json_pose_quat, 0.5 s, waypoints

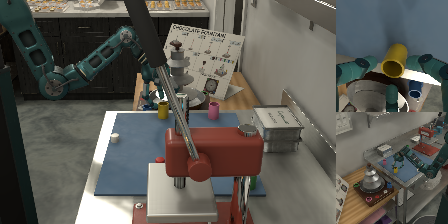R 430 269 955, 13 22 -97, -99 2 -13, 46, tips 0 -31 152, 27 15 152, -27 16 152. Base. Camera 903 -786 1458, -36 83 -43, 92 40 0
{"arm": {"position": [0.430, 0.269, 0.955], "rotation": [0.124, -0.700, 0.703, 0.033], "gripper": 0.046, "thumb": [0.000, -0.031, 0.152], "index": [0.027, 0.015, 0.152], "middle": [-0.027, 0.016, 0.152]}, "base": [0.000, 0.000, 0.000]}

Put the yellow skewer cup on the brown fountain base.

{"arm": {"position": [0.429, 0.270, 0.933], "rotation": [0.125, -0.699, 0.703, 0.033], "index": [0.026, 0.015, 0.152], "middle": [-0.028, 0.016, 0.152]}}
